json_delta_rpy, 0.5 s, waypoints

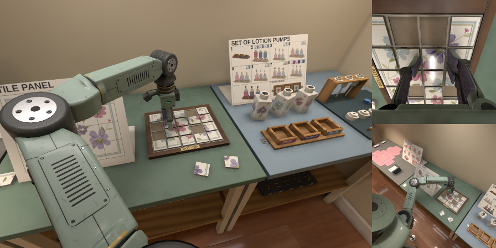R 779 -73 39, 0 0 -100, 100 0 0, 55. Base. Camera 237 -19 512, 72 -17 -68, -23 -97 0

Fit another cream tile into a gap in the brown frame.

{"arm": {"position": {"x": -73.2, "y": 24.6, "z": 37.9}, "rotation": {"roll": -0.1, "pitch": 0.0, "yaw": 0.0}, "grip": 0.51}, "base": {"forward": 0.1, "left": -0.2, "turn_left": 0.0}}
